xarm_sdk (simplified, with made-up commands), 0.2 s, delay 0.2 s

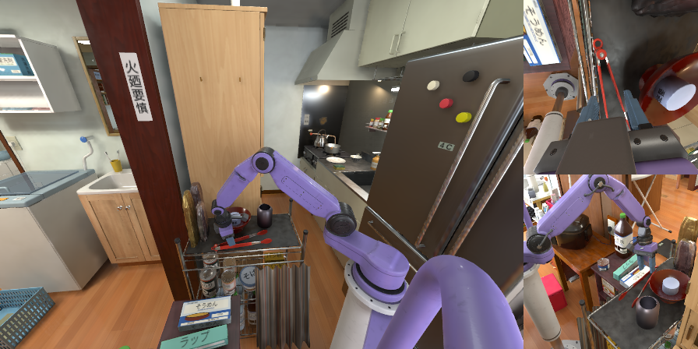R 535 91 64, 9 -28 -96, 81 -54 24, 48. Camera 39 469 647, 58 -70 -41, -77 -64 0
arm.set_servo_cartesian([534.8, 91.3, 64.2, 166.1, 10.1, 53.7])
arm.set_gripper_position(431)

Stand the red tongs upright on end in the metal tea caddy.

arm.set_servo_cartesian([535.9, 84.2, 40.7, 166.1, 10.1, 54.2])
